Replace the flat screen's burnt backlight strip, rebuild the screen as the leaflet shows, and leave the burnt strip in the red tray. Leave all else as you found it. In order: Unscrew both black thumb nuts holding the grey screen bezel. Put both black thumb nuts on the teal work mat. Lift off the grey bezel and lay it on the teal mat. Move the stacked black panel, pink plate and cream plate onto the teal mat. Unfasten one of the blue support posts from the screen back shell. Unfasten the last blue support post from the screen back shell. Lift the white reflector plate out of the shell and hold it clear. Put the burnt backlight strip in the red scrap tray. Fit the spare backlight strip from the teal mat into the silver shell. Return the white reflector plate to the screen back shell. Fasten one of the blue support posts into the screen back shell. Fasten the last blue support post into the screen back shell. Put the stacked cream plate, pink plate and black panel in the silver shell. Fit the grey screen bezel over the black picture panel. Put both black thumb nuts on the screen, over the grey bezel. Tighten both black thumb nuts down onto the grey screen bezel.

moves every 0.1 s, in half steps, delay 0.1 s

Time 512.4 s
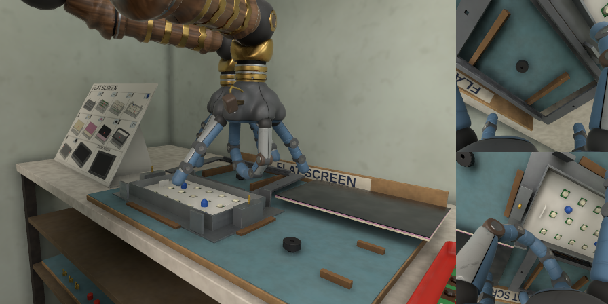C510 R514537401499600500463500593000t500493663i633500668m500508663r367500667e463459308 L506538464505600505431506428195t500619674i640500661m500381674r361500661e412447411

R603502506500556498500i499500500m500498498r501500501e568476538
R603502506500556498500t500501498i501500499e572472539
R605502504500556500500i501500499m500498498r498500499e569468545
R603502506500556500500
R600502507500554498500t500501499
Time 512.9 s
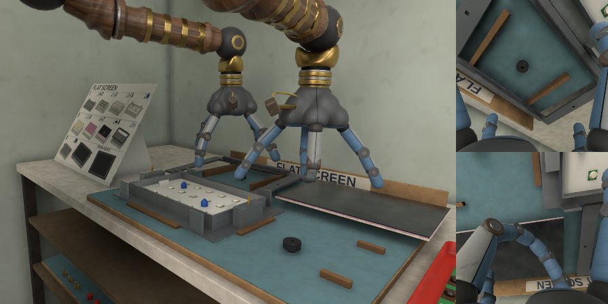C510 R544539402499600499518501598000t500492662i632500668m500508662r370500669e481452319 L506538463505600505430507428195t500619674i640500661m500381674r361500661e412447411

R596500507501550496500
R584500505502546498500
R562500503502536498500
R540498501500524498500
R518496499
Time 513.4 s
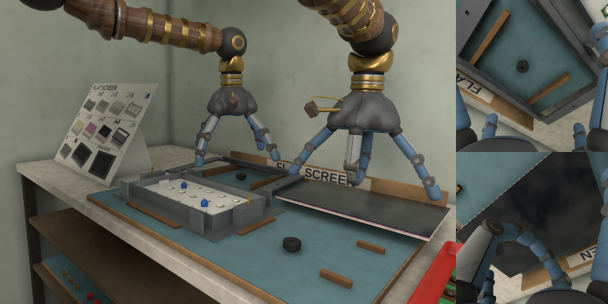C510 R567540404499600500557501582000t500492662i631500669m500508662r369500669e497441331 L506538463505600505430507428195t500619674i640500661m500381674r361500661e411447411

R504496499500502498500
hold
hold
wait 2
R496498499
L498498502
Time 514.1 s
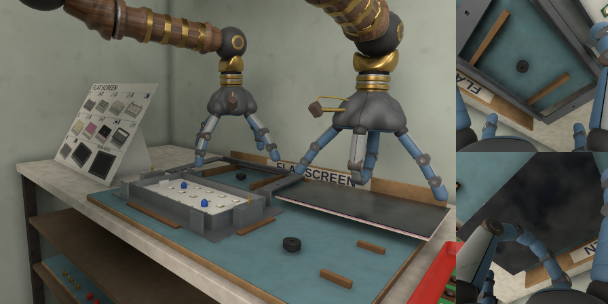C510 R569540404499600500560501580000t500492662i631500669m500508662r369500669e499439332 L506538463505600504430507428195t500619674i640500661m500381674r361500661e411447411

hold
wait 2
Rt500494505i502500499m500506505r498500499
Rt500463519i507500495m500542521r492500495
Rt500420521i512500491m500573522r488500491
Rt500410511i513500490m500581514r488500490
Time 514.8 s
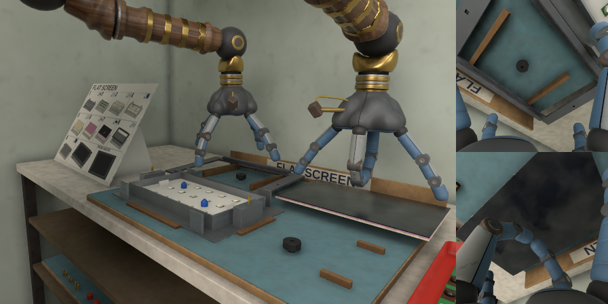C510 R568540404499600500559501580015t500482669i633500667m500516669r366500667e499439332 L506538464505600504430507428195t500619674i640500661m500381674r361500661e411447411

Rt500439499
Rt500469493m500541493r495500496
hold
hold
Rt500499500m500504498
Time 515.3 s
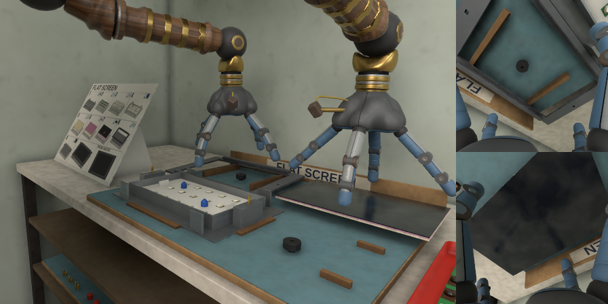C510 R568540404499600500559501580195t500391679i646500657m500606681r353500657e499439332 L506538464505600504430507428195t500619674i640500661m500381674r361500661e411447411

hold
hold
Lt500495503m500505503
hold
Lt500496502m500504502
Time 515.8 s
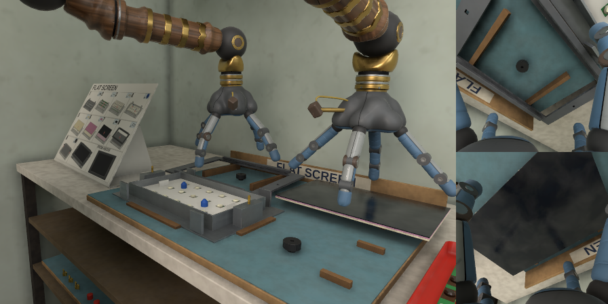C510 R568540404499600500559501580195t500390679i646500657m500610679r354500657e499439332 L506538464505600504430507428195t500617675i640500661m500383675r361500661e411447411

hold
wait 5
R498500500t500502500m500497501 L498500498
R496504499500500498500t500510503i497500502m500485505r503500502 L496506497
R496506497t500502500i499500500m500496501r501500500 L496508499
R496508497t500510503i497500503m500485504r502500502 L496508499
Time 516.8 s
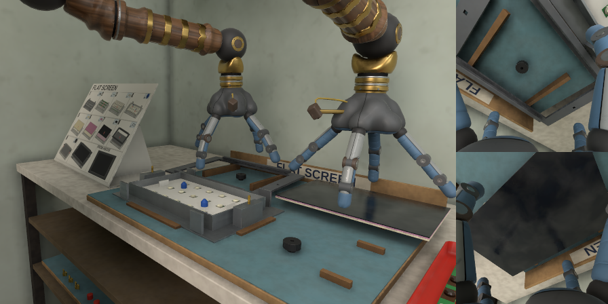C510 R568541405500600500559500580188t500396681i644500659m500603681r356500659e499439332 L505539464505600504430507428195t500614677i640500661m500386677r361500661e412447411

R496508497t500496498i502500498m500506497r498500498 L496508499
R496508497t500504501i499500501m500495501r501500501 L496510497
R498506500t500494497i501500499m500510496r500500499 L496510497
R498506500i505500496m500506498 L498508500
R496508497i505500496r497500497 L498508500
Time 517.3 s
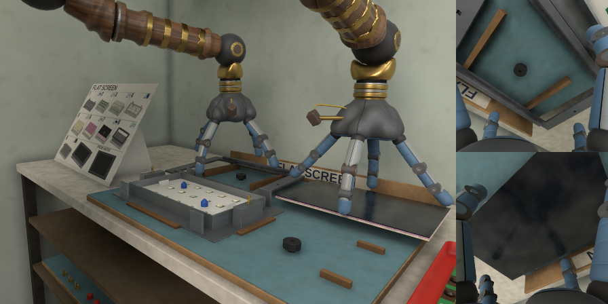C510 R568544404500600500559500580187t500396680i642500662m500602681r360500662e499438333 L505542464505600504430507428195t500614677i640500661m500386677r361500661e412447411

R498506500 L496508497500498500500
R498506500r494500495 L496510497
R496508497 L498510500
R496508497i502500498 L498508500
R498506498i502500498 L498508498
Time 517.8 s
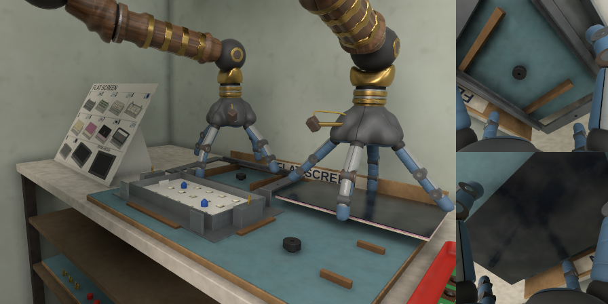C510 R568547404500600500559500580194t500393678i644500659m500607679r356500659e500437334 L505545464505600504431506428195t500614677i640500661m500386677r361500661e413446412

R498506498 L498508498
R496508499 L498508500
R496508499 L498508500
R498504498 L498506500
hold
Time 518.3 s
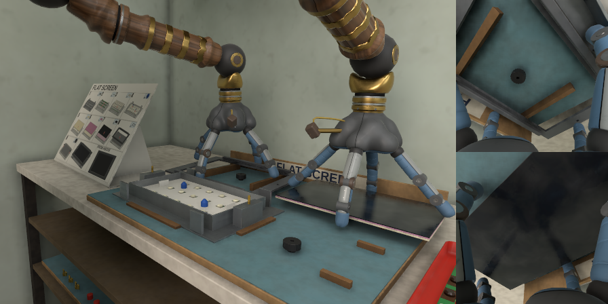C510 R568550404500600500559500580194t500393678i644500660m500607679r354500658e501435336 L505548464505600504431506428195t500614677i640500661m500386677r361500661e414446412

Ri502500498
Ri503500497
hold
Rt500506501i502500498m500496500 Lt500490502i506500497m500510502r493500496
Rt500512501m500490500
Rt500512500m500489499 Lt500491502m500509502
Rt500509499m500490499 Lt500494503m500508503
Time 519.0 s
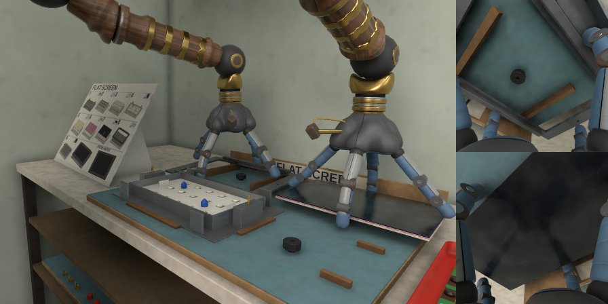C510 R568550404500600500559500580185t500398679i644500660m500602680r354500658e502435336 L505548464505600504431506428195t500609677i646500658m500391678r355500658e414446412

Rt500499501m500497501 Lt500483505i496500503m500526507r504500504
Rt500509504i499500501m500480504r503500502 Lt500472506i493500506m500543507r507500506
Rt500521505i495500504m500464504r507500506 Lt500467506i492500507m500548507r508500506
Rt500528503i492500506m500458502r508500507 Li492500506m500548506r508500506
R496490497t500529502i491500507m500457500r508500506 L496492497i492500506r508500506
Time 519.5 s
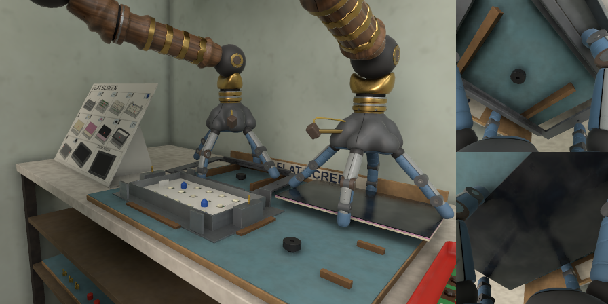C510 R568550405500600500560500580175t500401680i643500660m500595680r357500660e502435336 L505548464505600504431506428195t500608678i641500662m500393679r360500662e414446412

R496474497t500531501r508500506 L496476497i492500506r508500505
R494460497i492500506m501457499r508500506 L498460500t500467505i492500505r508500505
R490452496t500530501r508500506 L498450500i492500505r508500505
R479454494 L497450504i495500503r508500505
R469460493 L502454514500500502500t500468505i494500503r508500504
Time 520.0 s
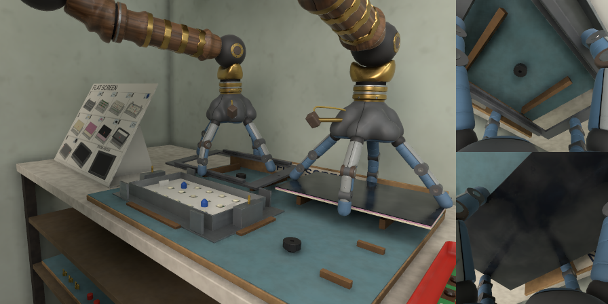C510 R568543404500600500559500580173t500402680i640500662m500595680r360500662e498440332 L505541464505600505431507428195t500608679i628500671m500393679r371500670e411447411

R456470486 L505460527497500504500i494500503r508500504
R436480481 L511464542497500504500r507500504
R421488478 L513468555495500503500i495500502
R411492476 L513468563495500503500i495500502r504500502
R407494476 L512472561495500503500
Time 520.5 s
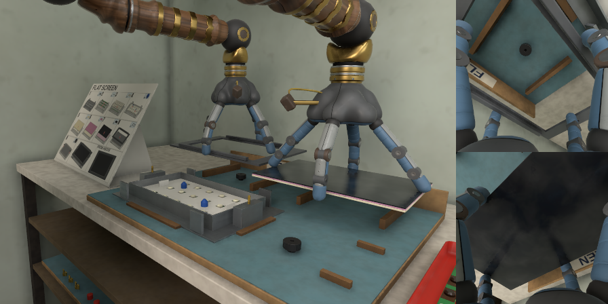C510 R553537400501600500559499580173t500402680i640500662m500595680r360501662e485450321 L508531473502600502431503428195t500608678i621500675m500393679r382500676e417442417

R404496481 L510480546497500504500i497500501
R404496493 L505486529
R406498504 L500492510
R408498514
R408496525
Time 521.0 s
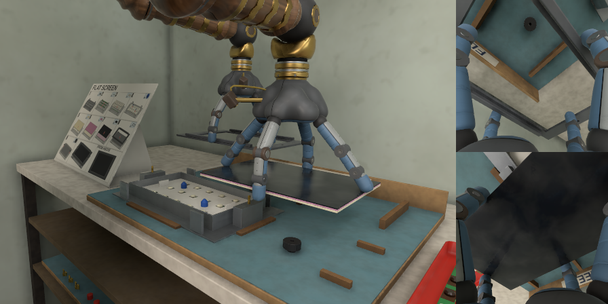C510 R527536397501600500560499580173t500402680i640500662m500595680r360501663e467458310 L510527484500600500431500428195t500607679i616500677m500393679r384500677e426432427

R411496533500500500500
R411498535
R413496536
R413496536
R419498535502500502500
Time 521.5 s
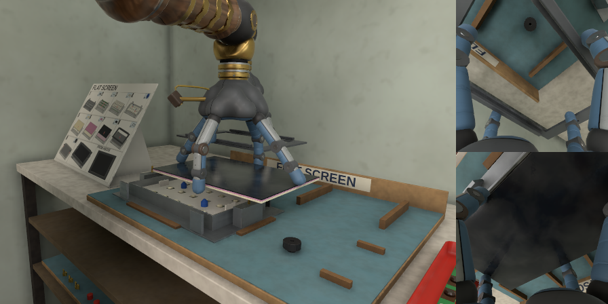C510 R504536405501600500560500580173t500402680i640500662m500595680r360501663e460459310 L510527484500600500431500428195t500607679i616500677m500393679r384500677e426432426

R432500529499500504500
R448504521
R463508514499500506500
R476512508497500508500
R489518504496500510500
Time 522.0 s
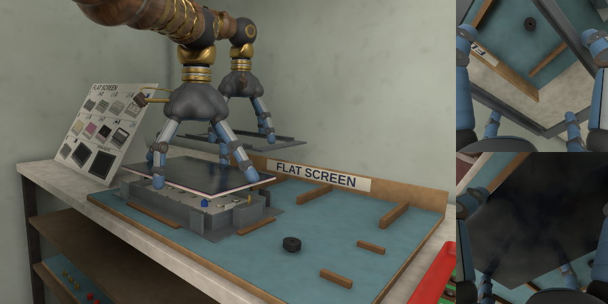C510 R485538413499600498560502580173t500402680i640500662m500595680r360501663e459459313 L510527484500600500431500428195t500607679i616500677m500393679r384500677e426432426

R496516501497498508500 L498496498
hold
R500496498
hold
hold
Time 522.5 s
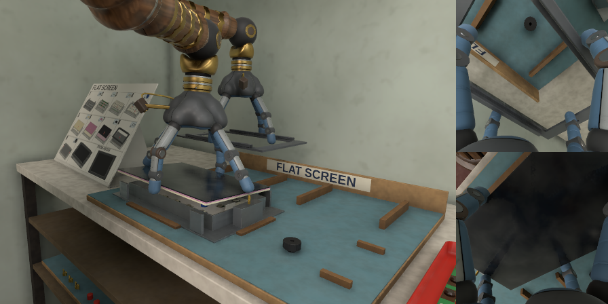C510 R483542414494600495559507580173t500402680i640500662m500595680r360501663e461458317 L510527484500600500431500428195t500607679i616500677m500393679r384500677e425432426

hold
hold
R500496498 L499496496
L499496496
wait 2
R501500494500502502500
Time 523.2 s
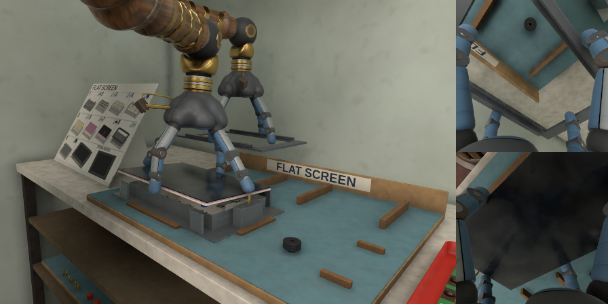C510 R483542414494600496559507580173t500402680i640500662m500595680r360501663e461458317 L510527484500600500431500428195t500607679i616500677m500393679r384500677e425432426

R501504492
R499506494
R499506496
R500502498
R502498498
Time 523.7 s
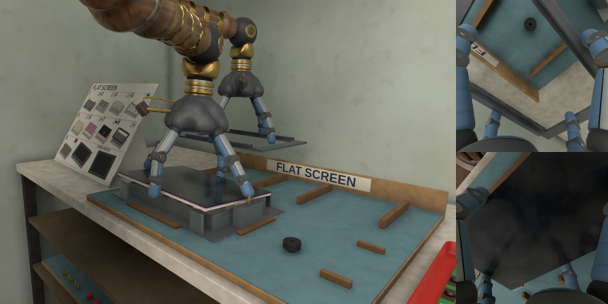C510 R483544413493600495560508580173t500402680i640500662m500595680r360501663e461458317 L510527484500600500431500428195t500607679i616500677m500393679r384500677e425432426

R504498499m502456499
R506496499
R506496499
R504498499502502498500
R502500498503500496500
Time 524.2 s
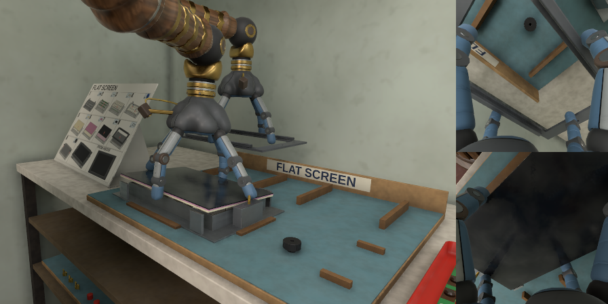C510 R485545413493600495560508580173t500402680i640500662m501595680r360501663e462457317 L510527484500600500431500428195t500607679i616500677m500393679r384500677e425432426

R501502496505498497500
R501502496505500495500
R499504496505500495500
R499504496505498497500m500457500 Lm501549505
R497504495503498496500
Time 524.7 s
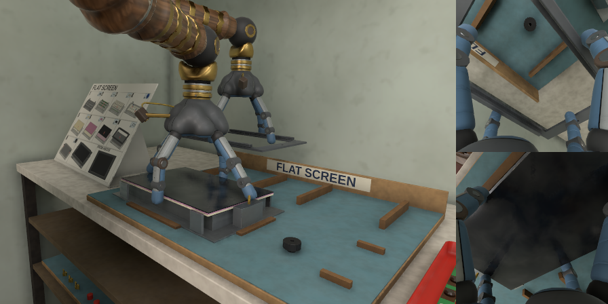C510 R485546414498600499561502579173t500402680i640500662m501595680r360501663e460458315 L510527484500600500431500428195t500607679i616500677m500393679r384500677e426432426

R494504497
R494502497
R497502495502500502500
R499500496
hold
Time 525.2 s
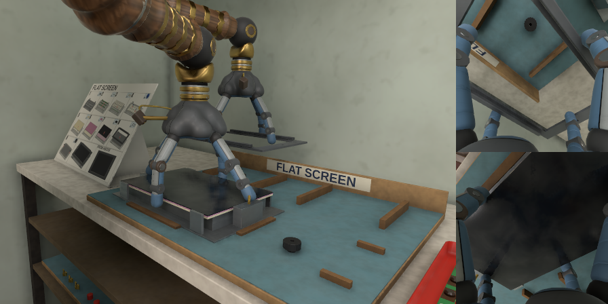C510 R484547414500600500561500579173t500402680i640500663m501595680r360501663e459459314 L510527484500600500431500428195t500607679i616500677m501393679r384500677e426432426

Lt500469505m499549505
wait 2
R498502498t500515502i496500503m500478502r504500503
Rt500499500i500499500m500500501r500500501
R498500498i499500500m500501500
R499496496t500499500i500500501m500501500
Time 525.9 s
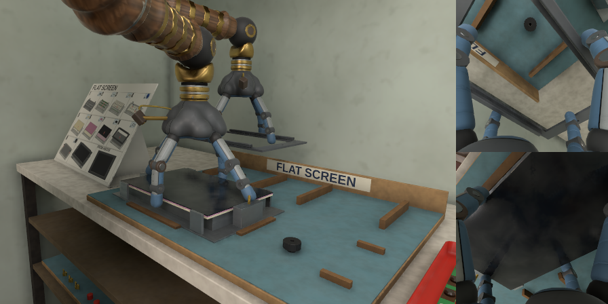C510 R484547414500600500561500579175t500401679i640500662m501596680r360501662e459459314 L510527484500600500431500428195t500608679i616500677m500393679r384500677e426432426

R499486496t500499500m500501500r501500501
R500472498t500498500i499500501m500501500r502500502
R500464498t500492500i502500498m500508500r497499498
R498460498i504500497m500510500r495499496
R498462498i505500496m500507500r494499495
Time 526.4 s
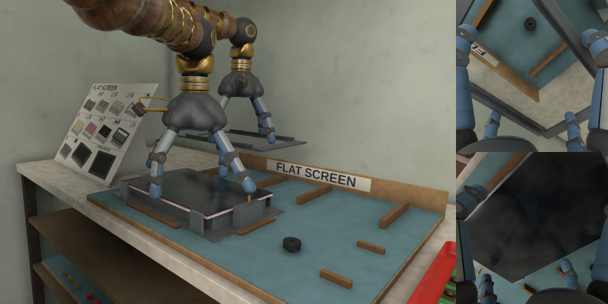C510 R484541413500600500561500579184t500397679i640500663m501601680r361501663e458459312 L510527484500600500431500428195t500608679i616500677m500393679r384500677e426432426

R500466498i504500497
R500480498i502500498r497500497
hold
R498498500
Ri503500497r497500497
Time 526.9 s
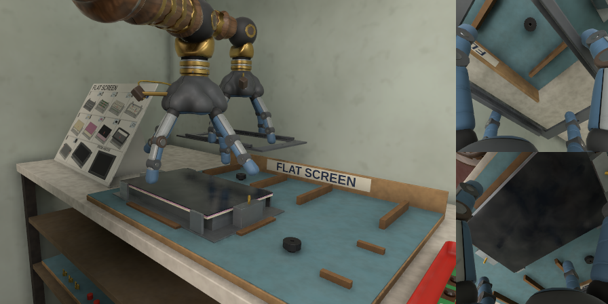C510 R484535413500600500561500579195t500392679i645500658m501608679r356500659e458459312 L510527484500600500431500428195t500608679i616500677m500393679r384500677e426432426

R498498498
Rr496500496
R506498489500498500500
R519498475500492500500
R536500458500486500500m499500499r497500497
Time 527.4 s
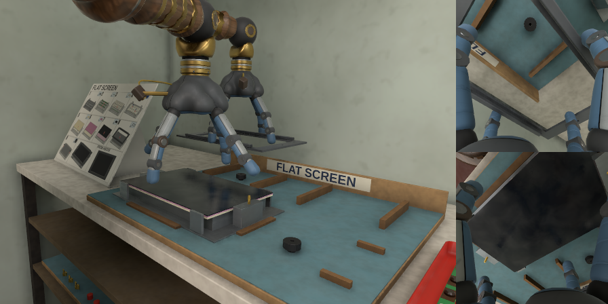C510 R485535412500600500559500580195t500392679i644500660m501608679r357500660e458459312 L510527484500600500431500428195t500608679i616500677m500393679r384500677e426432426

R551498440500480500500
R559498427500478500500 L494496487
R564498422500476498500m500501500r497500497 L487496467
R567500420500474498500 L479498446
R567500418498474498500 L471500424
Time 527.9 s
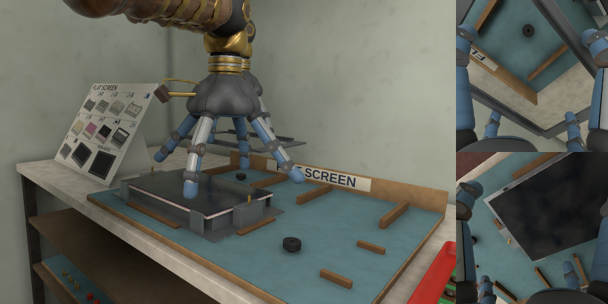C510 R501535394499600501541500591195t500392679i644500660m500608679r358500661e454461301 L508527479500600500431500428195t500608679i616500677m500393679r384500677e423435424

R567500418498474498500r497500497 L467502411
R567498420498474500500 L464502402
R566498422498476500500 L463502400
R568498423498476498500r497500497 L463502400
R564500424498476498500r497500497 L463502400498500502500
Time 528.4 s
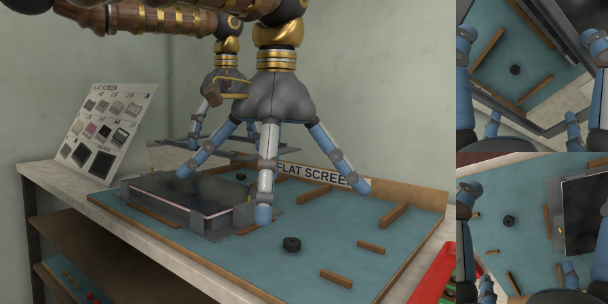C510 R520534372499600501516499599195t500392679i644500660m500609679r360500663e450462295 L499527454501600501431501428195t500608679i616500677m500393679r384500677e407450407

R559500429498478500500r497500497 L463502400
R549498442498482500500r493500494 L462502402
R534498457498486498500 L462504402
R518498477498492498500 L465506409
R506498491 L469508422
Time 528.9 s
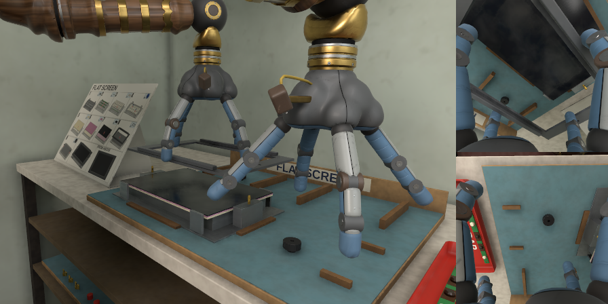C510 R534535356500600500498500600195t500392679i644500660m500609679r356500659e451462293 L489528426500600500431500428195t500608679i616500677m500393679r384500677e392458392

Rr499500499 L474512439
L481520458
L488524476
L494528487
L497520495
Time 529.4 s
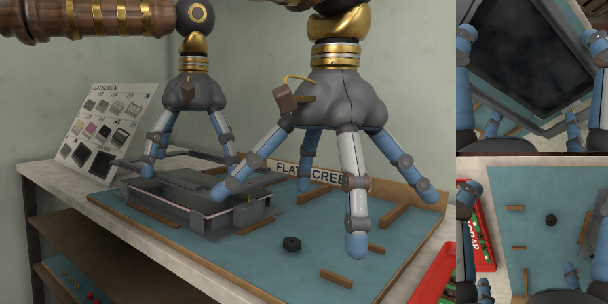C510 R535535355500600500498500600195t500392679i644500660m500609679r354500658e451462293 L484534413500600500431500428195t500608679i616500677m500393679r384500677e384461386

L498508498
hold
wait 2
Lm501550505
L498498502
hold
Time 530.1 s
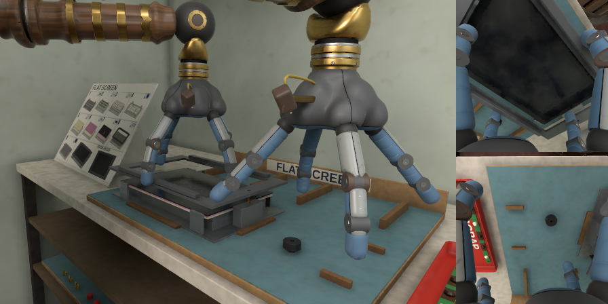C510 R535535355500600500498500600195t500392679i644500660m500609679r354500658e451462293 L484536413500600500431500428195t500608679i616500677m500393679r384500677e384461386

R498498502 L496498501
hold
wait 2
Ri502500498r502500501
Ri493500505r510500508 Lm499550505
Rt500499500i480500513m500501500r522500515
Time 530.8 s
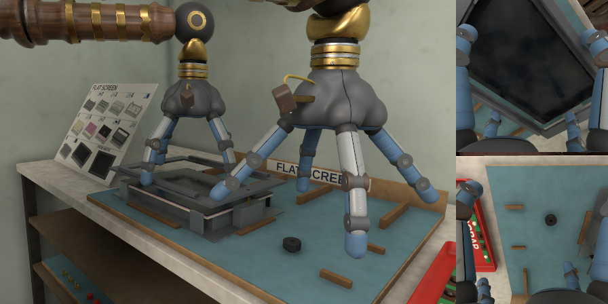C510 R535535356500600500498500600195t500392679i644500660m500609679r355500658e451462293 L484536413500600500431500428195t500608679i616500677m501393679r384500677e383461385

Ri473500516r530500518
Ri476500511r527500514
hold
hold
hold
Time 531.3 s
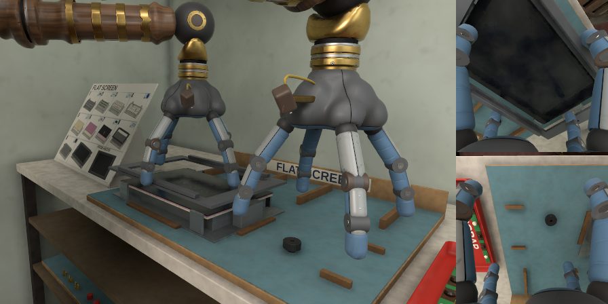C510 R535535356500600500498500600195t500391679i611500679m500610679r388500678e451462293 L484536413500600500431500428195t500608679i616500677m500393679r384500677e383461385

hold
Rt500505500i494500500m500494500r507500501 L500500500t500458505m500567502
Rt500511500i489500500m500489500r512500501 L500504502t500455504m500571500
Rt500511499i488500500m500488500r513500500 L500506502500498500500m500572500
Rt500509500i489500500m500489500r511500500 L500508502
Rt500506500i489500500m500489500r510500500 L500508502
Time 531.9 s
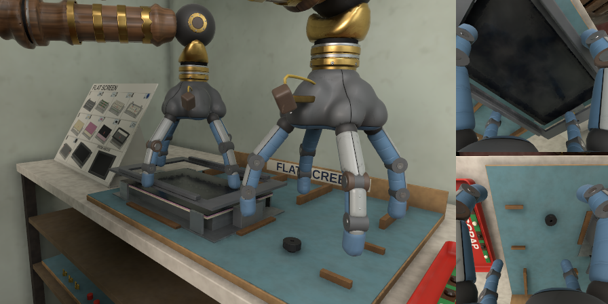C510 R535535356500600500498500600179t500400679i599500679m500599679r401500679e451462293 L484537414500600500431500427195t500607679i616500677m500393679r384500677e384460386

Rt500505500i489500500m500489500r511500500 L498508500
Rt500506500i489500500m500489500r511500500 L498508500
Rt500507500i489500500m500489500r511500500 L498508500
Rt500508500i488500500m500489500r511500500 L498508500
Rt500508500i488500500m500489500r511500500 L498508500
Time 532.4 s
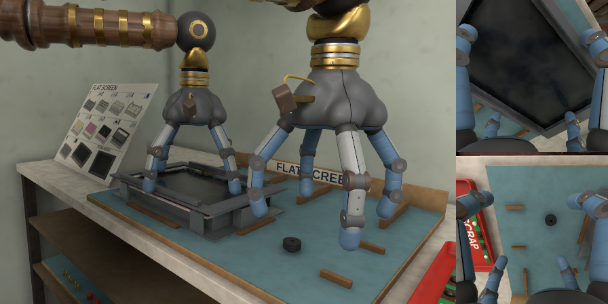C510 R535535356500600500498500600154t500410679i583500679m500583679r416500679e451462293 L484540414500600500431499427195t500607679i616500677m500393679r384500677e384460386

Rt500509500i488500500m500488500r511500500 L498506500
Rt500509500i488500500m500488500r512500500
Rt500509500i488500500m500488500r512500500
Rt500509500i488500500m500488500r512500500
Rt500509500i488500500m500488500r512500500
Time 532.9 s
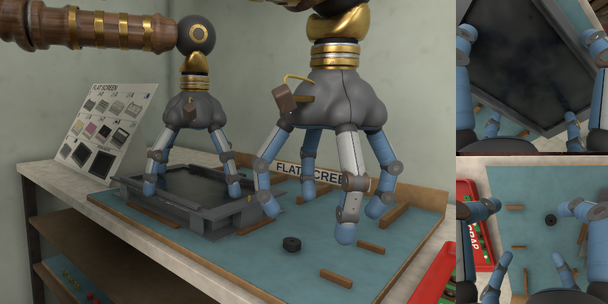C510 R535535356500600500498500600123t500424679i566500679m500566679r433500679e451462293 L484542414500600500431499427195t500607679i616500677m500393679r384500677e385460386

Rt500511500i488500500m500488500r512500500
Rt500512500i488500500m500487500r513500500
Rt500512500i487500500m500487500r513500500
Rt500513500i487500500m500487500r513500500
Rt500513500i487500500m500487500r513500500
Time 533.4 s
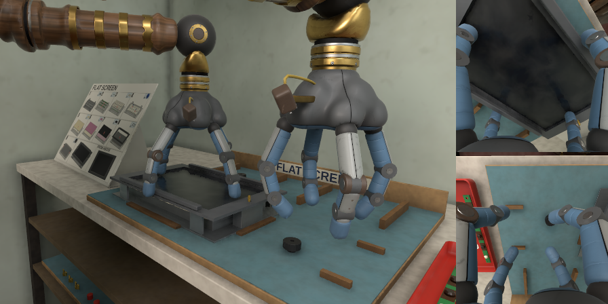C510 R535535356500600500498500600089t500440679i548500679m500548679r451500679e451462293 L484542414500600500431499427195t500607679i616500677m500393679r384500677e385460386

Rt500513500i487500500m500487500r513500500
Rt500513500i494500500m500494500r506500500
Rt500513499i494500499m500494499r507500499
Rt500513499
Rt500506497i487500495m500487495r513500495
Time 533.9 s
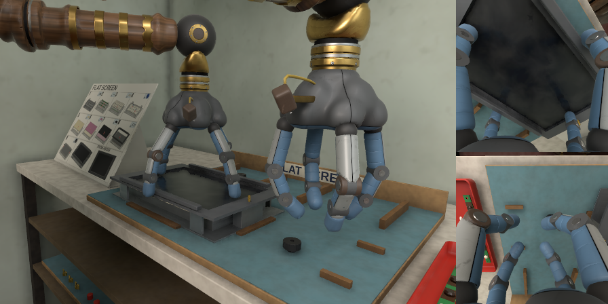C510 R535535356500600500498500600056t500458679i534500679m500534679r465500679e451462293 L484542414500600500431499427195t500607679i616500677m500393679r384500677e385460386

Rt500501500i499500500m500499500r501500500
Rt500500501i501500500m501500500r501500500 Lt500467505m501557504
Rt500511496i488500494m500488494r513500494 Lt500514495m500486495
Rt500501500i502500501m500502501r498500501 Lm500482493
Rt500503499i496500499m500496499r504500499 Lt500513495m500479491
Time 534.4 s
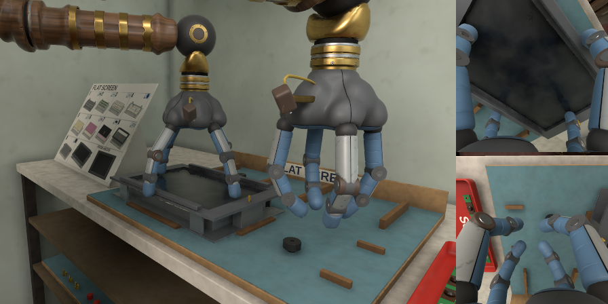C510 R535535356500600500498500600039t500469678i528500677m500528677r473500677e451462293 L485542414500600500431499427195t500609678i616500677m500393679r384500677e385460386

Rt500496503i509500504m500509504r490500504 L496500499t500509496m500487494
Rr494500502 Lt500499500m500502501
Rm500505502 Lt500496502m500508504
Rr498500501 Lt500494502m500509504
Lt500496502
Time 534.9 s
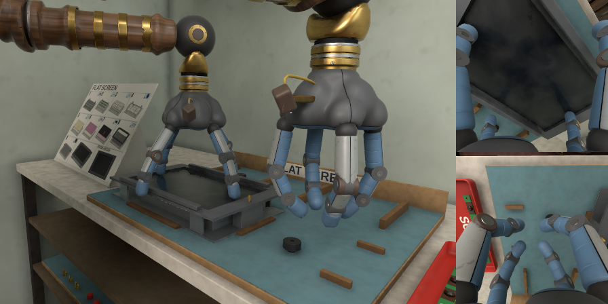C510 R535535356500600500498500600041t500469679i530500678m500530678r470500678e451462293 L484542414500600500432499427195t500621673i616500677m500376672r384500677e384460386

Lm500503501
hold
hold
R496500501500488500500 L498482500
R493500503500476500500t500505498i493500497m500493497r508500497 L500464500
R491502507500466500500t500502500i499500500m500498500r502500500 L503460507500494500500
